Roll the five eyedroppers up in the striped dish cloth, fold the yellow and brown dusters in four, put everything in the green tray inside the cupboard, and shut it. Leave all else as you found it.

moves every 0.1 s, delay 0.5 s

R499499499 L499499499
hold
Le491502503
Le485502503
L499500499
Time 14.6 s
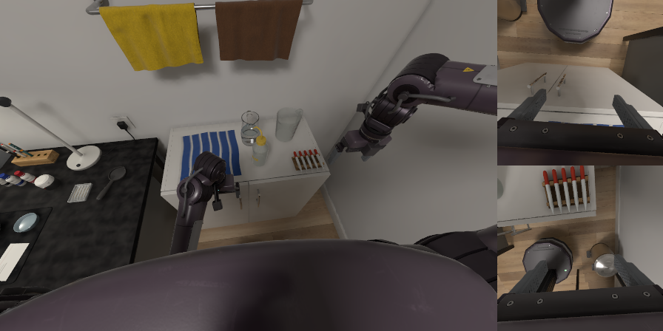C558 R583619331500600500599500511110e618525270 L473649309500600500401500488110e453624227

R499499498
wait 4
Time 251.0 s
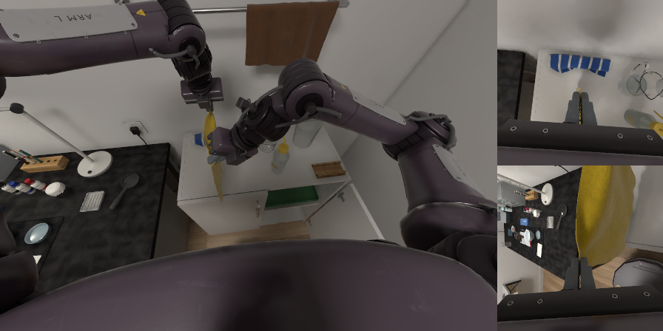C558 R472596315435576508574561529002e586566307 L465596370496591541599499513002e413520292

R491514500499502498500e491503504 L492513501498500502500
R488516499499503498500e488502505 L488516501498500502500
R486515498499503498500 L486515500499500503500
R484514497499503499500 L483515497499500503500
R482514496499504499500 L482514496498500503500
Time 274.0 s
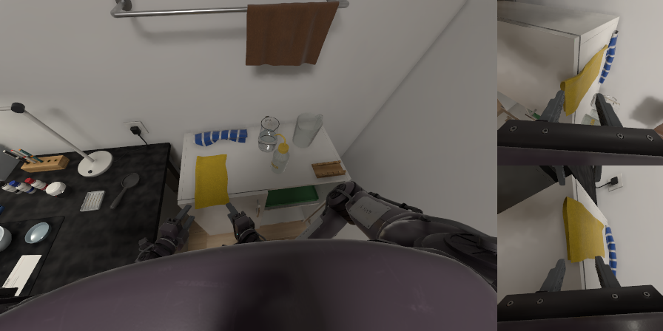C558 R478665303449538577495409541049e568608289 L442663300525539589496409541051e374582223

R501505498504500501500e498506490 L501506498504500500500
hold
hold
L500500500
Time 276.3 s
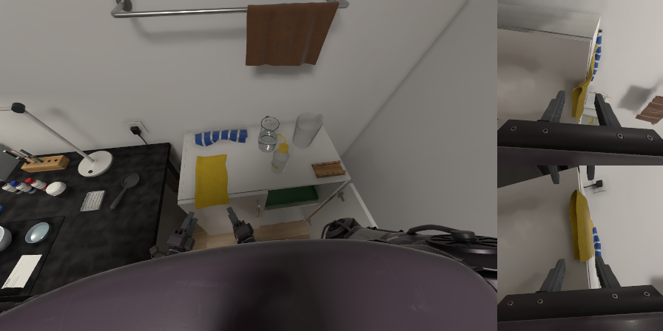C558 R478674304451514586499401515049e565620268 L442673300522514596498401515048e388601221

R499500506507502500500e486503486 L502499506507499501500e515511497
R498499506506501500500e487502488 L503498506506499501500e514509498
R497499507e491501493 L504499508e509506500
R496499509501501500500e494500498 L504499510501500500500e504503501
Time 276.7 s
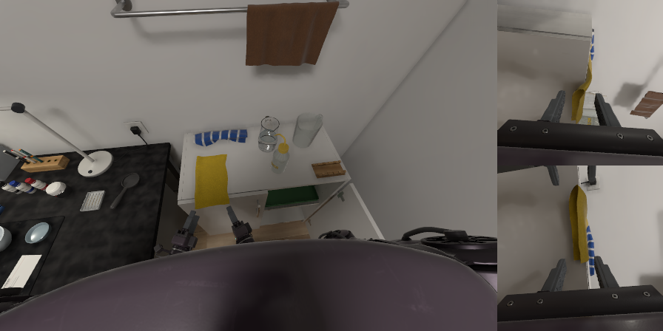C558 R477675307453504588500400504046e561623260 L443675302521504598499400504048e394607221

R495499510e495500500 L504499512e502502503
R494499510e497500501 L504498511
R495497508e499500501 L503497509
R497495505e502500501 L503495506
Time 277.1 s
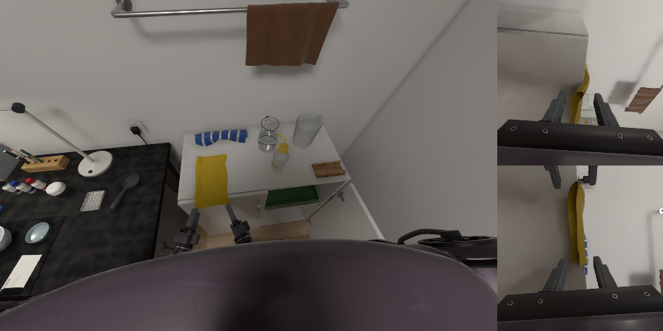C558 R476675310455495589501400495043e555624254 L444675305520495598501400495045e401612220

R499493501e506499501 L502493502
R501492498e509500500 L501492498
R502492496e510500499 L501492496
R501492496e508499498 L502492496
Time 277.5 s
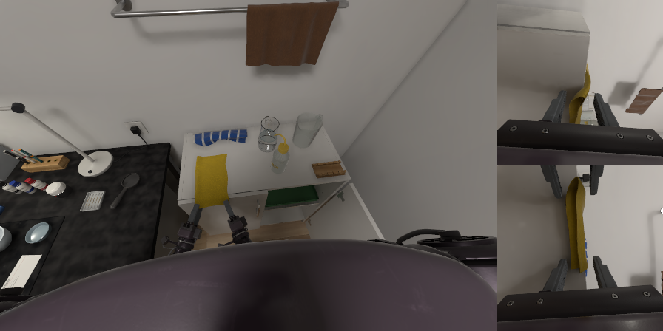C558 R473675314456495590500400495043e552624254 L445674310520495598500400495045e402613221

R501491497e508499498 L501491497
R501491499e508499498 L501492498
R501492502e507500499 L501493501
R501494503e506500500 L500494503
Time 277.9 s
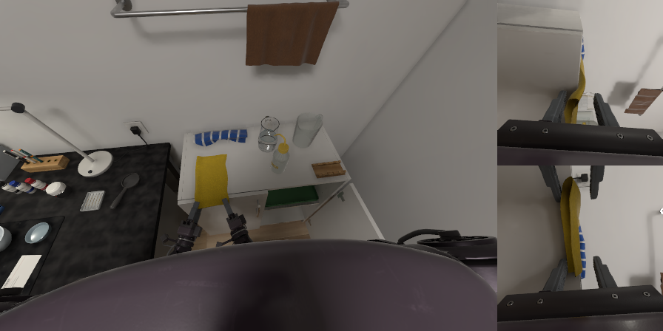C558 R473672315456495590500400495043e555624254 L445671311520495598500400495045e400611222

R501496502e503500500 L500496503
R500498500
L501499499
hold
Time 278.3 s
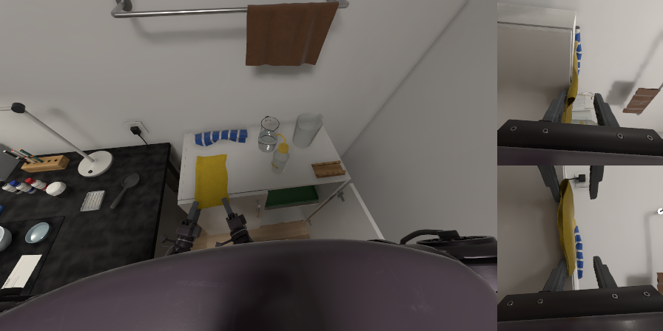C558 R473668314456495590500400495043e558624253 L446668310520495598500400495045e398610221

R501499499500500500493 L501499499500500500493
R501500499 L501500499
R501502500e500500496 L501502500
R501503500500500501493e499500493 L501503500
R501504499500500501493e498500493 L501504499500500500493
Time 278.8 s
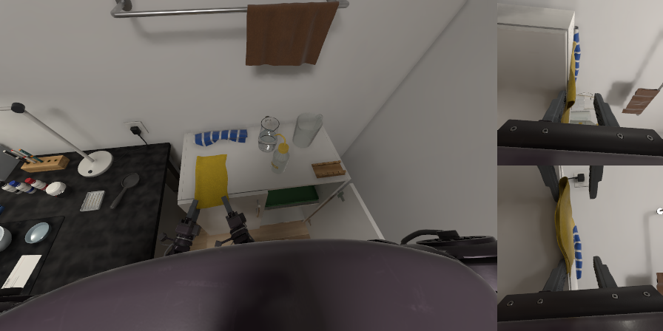C558 R473667315456495590500400495043e560624253 L445667312520495598500400495045e396609222

R501504499500500500493e497501494 L501505499
R501504499500500500493e497501494 L501505499500500501493
R501504500500500500493 L501504499
R501504499500500500493 L501503500500500500493
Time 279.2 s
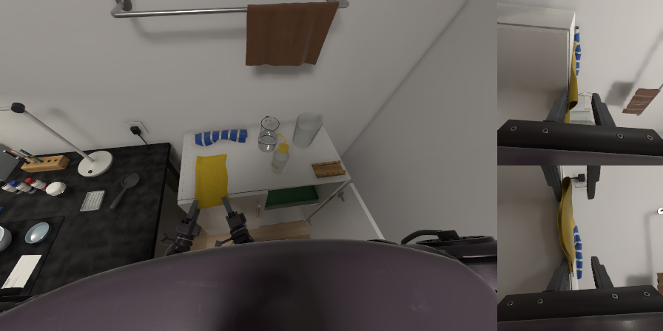C558 R473668315456495590500400495032e560624252 L445668312520495598500400495038e397609222

R501503499500500500493 L501503500
R501502499500500500494 L501503499500500500493
R500501499500500500496
R500500499500500500497 L500500499500500500496
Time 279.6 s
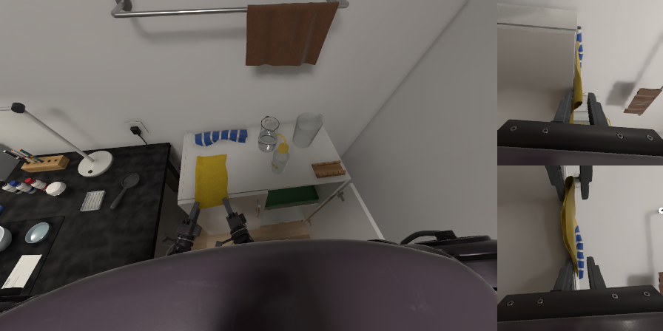C558 R473670315456495590501400495018e558625249 L446670311520495598501400495023e398610222

hold
hold
R502498500497499500497 L501497500497500500500
R501496500494499500500 L501496500494500500497
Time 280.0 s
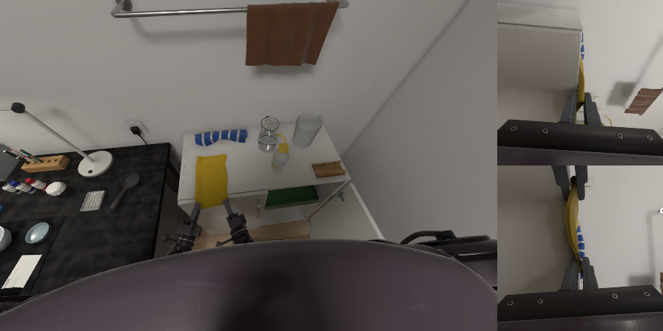C558 R473671315456495590500400495004e557625248 L446672311520495598501400495011e400611222

R501495500493500499500 L501495499493500499500
R501494499493499499500 L501494499493500499497
R501494499493499500500 L501494499493500499500
R501494499493499500500 L501494499493500500500
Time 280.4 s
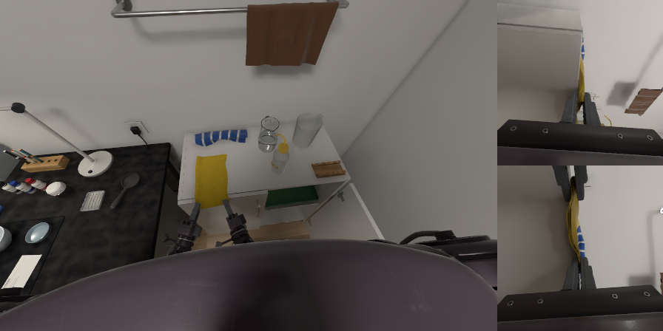C558 R472672315456496590500400496003e557625248 L445672312520496598500400496009e400611222

R501494499492499499500 L501494499493500500500
R501494499492499499500 L501493500493500499500
R501493499493499499500 L501493500492500499500
R501493499493499499500 L501493499492500499500
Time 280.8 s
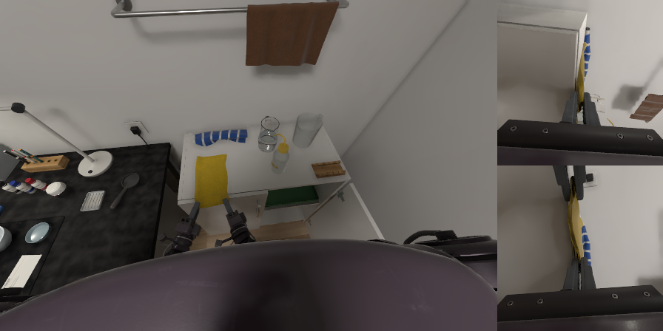C558 R473669315455506589499400506003e564624250 L445669312520506598499400506008e394607222

R501493499492500500500 L501493499493500499500
R501493499492500500500 L501493499493501500500
R500492499492499499500 L501492500492501500500
R501491499491498499500 L501491499491500499500
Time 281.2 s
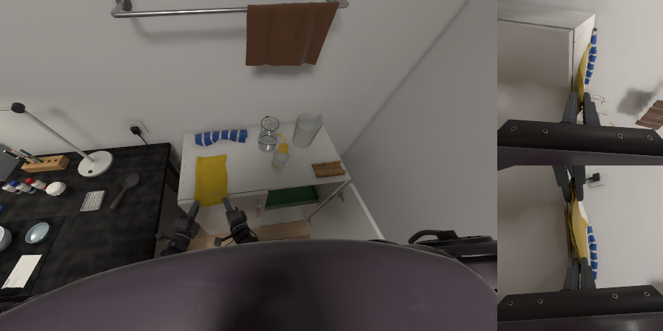C558 R473667315454517587498402518003e570623252 L445667312520517596498402518008e388601222

R501489500490498500500 L501489499490500499500
R501487500489499500500 L501487500490500499500
R501486500489499500500 L501486501489500499500
R501486500489498500500 L501485501489500498500
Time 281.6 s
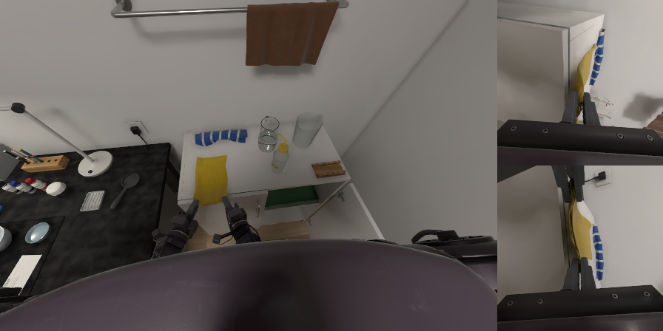C558 R473664315453528584497405530003e575621253 L446664312521528594497404529008e383595222

R501486501489498500500 L501486501489500498500
R500486501489498500500 L500486501489500499500
R500487502488498500500e509493511 L501487501489500499500
R501488502488498500500 L501487502489500499497
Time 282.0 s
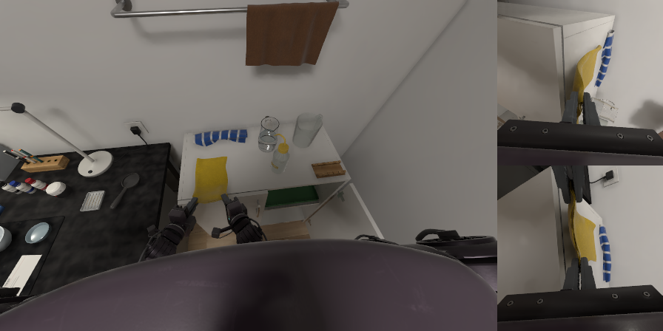C558 R472659315452541577495410544003e580619255 L446659312521542588495410544008e377587223

R501488502489498500500 L501488502489501499500
R500489502489499500500 L501489502489501499500
R500489503488499500500 L500489503489500499500
R500489504488499500500 L500489504488500499500
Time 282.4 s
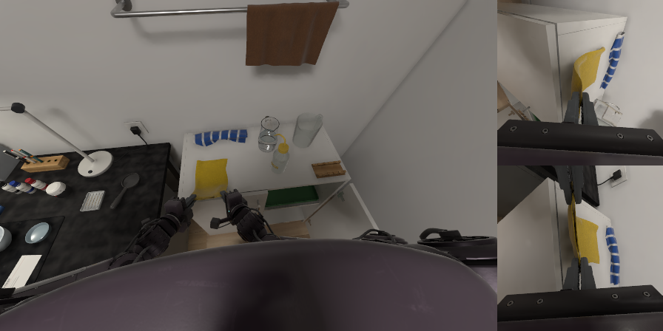C558 R472653316450553568494419559003e584617258 L445653312522556580493419559003e372578225

R500489504489499500500 L500490505488500499500
R500491505489499499500 L500491505488500499500
R500492505489499499500 L500492504489500499500
R500493504490499499500 L500493504490500499500
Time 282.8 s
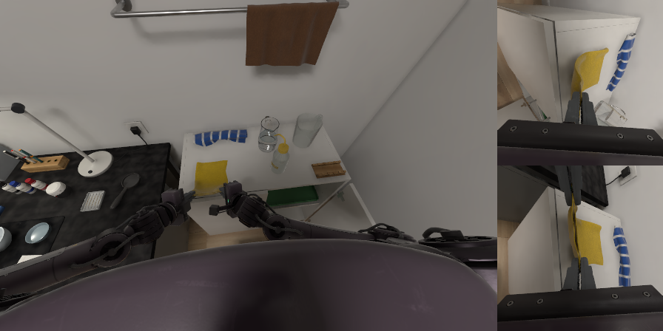C558 R472649317449564557492431572003e587615261 L446649314524568569492430571002e369569227

R500494503492499499500 L500495503492500499500
R501496502494499500500 L500496502494500499500
R502498500497500500500 L501497501496500500500
R502499499
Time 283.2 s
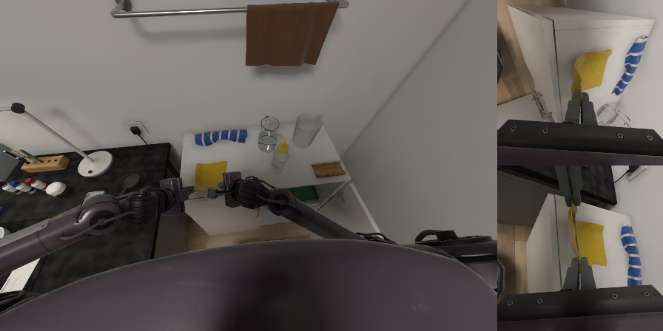C558 R472644320449573545491444582003e580619255 L445644316525578557491443582002e369567231

hold
hold
hold
Re506499511
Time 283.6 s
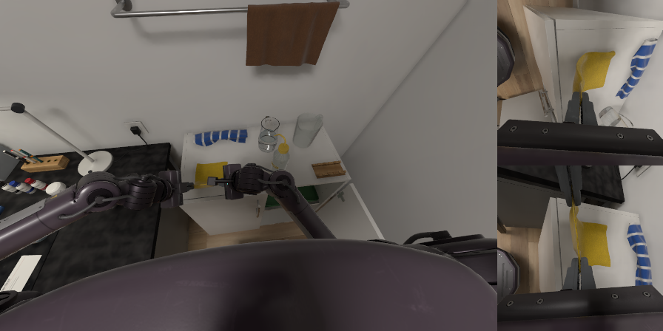C558 R472642322448578536491453588003e563624247 L445642318526583548490452587002e370570235

Re515496524
R501500499e519493530
Re519490532
Re519488533
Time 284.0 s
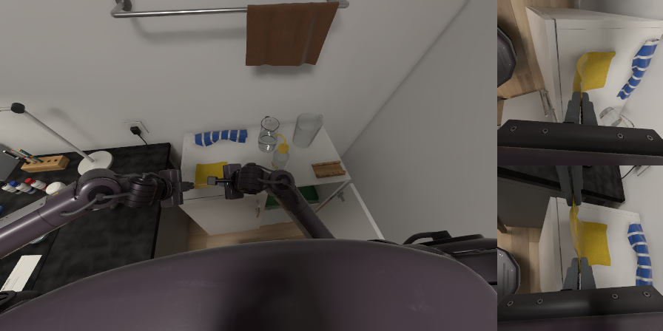C558 R472642322449578536491453588003e561624247 L445642318526584548490453588002e370571236

Re518485533
Re517483532
Re516481532
Re514479532
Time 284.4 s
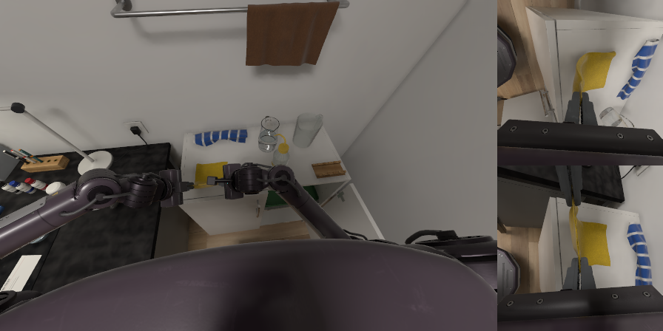C558 R472642322449578536491453588003e568623255 L445642318526584548490453588002e370571236

Re513477531
R501499499e511476530
Re509474529
Re507473528
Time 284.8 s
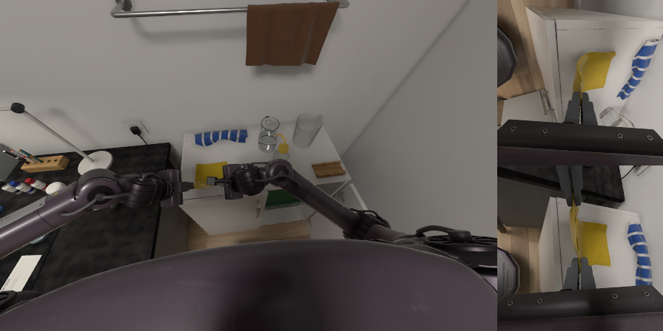C558 R472642321449578536491453588003e578614273 L445642318526584548490453588002e370570236

Re505472526
Re503472525
Re501471524
Re500470522
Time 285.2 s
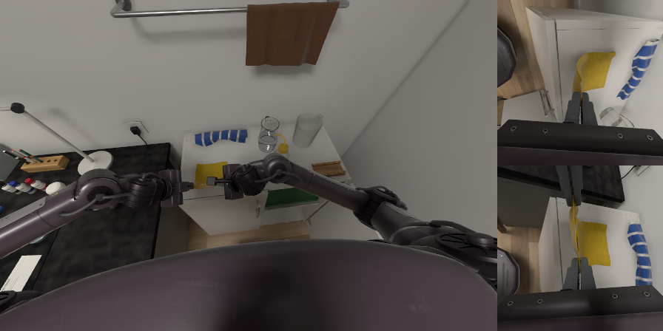C558 R472642321449578536491453588003e583606283 L445642318526584548490453588002e370570236

Re498469521
Re496469520
Re494468519
Re492468517
